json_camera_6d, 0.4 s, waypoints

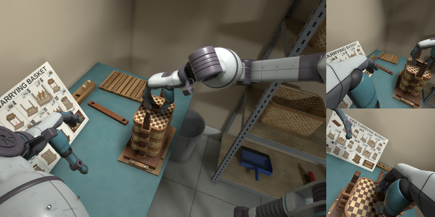R -23 -9 818, -16 71 69, -86 -44 25, 21, tips 20 38 153, 34 79 154, 9 78 154. L -232 97 630, 42 49 77, 35 69 -63, 119, tips 21 26 145, 30 -142 146, 5 -143 148. Base. Camera 795, 15 -71 -69
{"right": {"position": [-0.023, -0.009, 0.818], "rotation": [-0.481, 0.555, -0.679, -0.863, -0.437, 0.254], "gripper": 0.021, "thumb": [0.020, 0.038, 0.153], "index": [0.034, 0.079, 0.154], "middle": [0.009, 0.078, 0.154]}, "left": {"position": [-0.232, 0.097, 0.630], "rotation": [0.836, -0.535, -0.121, 0.351, 0.691, -0.632], "gripper": 0.119, "thumb": [0.021, 0.026, 0.145], "index": [0.030, -0.142, 0.146], "middle": [0.005, -0.143, 0.148]}, "base": [0.000, 0.000, 0.000]}

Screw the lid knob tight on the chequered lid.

{"right": {"position": [-0.023, -0.009, 0.818], "rotation": [-0.458, 0.569, -0.683, -0.875, -0.423, 0.235], "gripper": 0.006, "thumb": [0.021, 0.041, 0.152], "index": [0.034, 0.077, 0.154], "middle": [0.009, 0.077, 0.153]}, "left": {"position": [-0.231, 0.097, 0.630], "rotation": [0.837, -0.534, -0.121, 0.351, 0.692, -0.631], "gripper": 0.119, "thumb": [0.022, 0.026, 0.145], "index": [0.030, -0.142, 0.146], "middle": [0.006, -0.142, 0.148]}, "base": [0.000, 0.000, 0.001]}
